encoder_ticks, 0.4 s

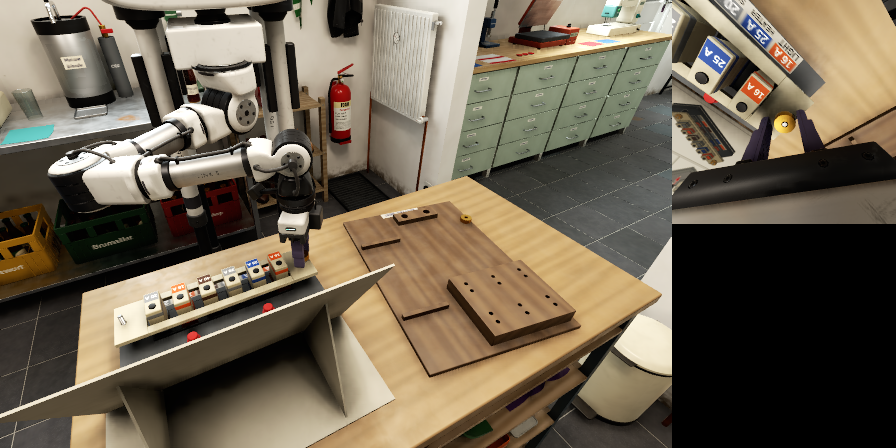R joints 54 87 -83 131 92 -97 -166, 593 68 94, 0 0 -100, -89 45 0, 35. Torso joints 668. Base. Camera 1137 -43 579, -76 26 -60, 33 94 -1
2667,3033,1099,3544,3091,942,155,35,668,0,0,2048

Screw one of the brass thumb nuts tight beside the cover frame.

2666,3033,1098,3544,3091,942,155,0,668,0,0,2048
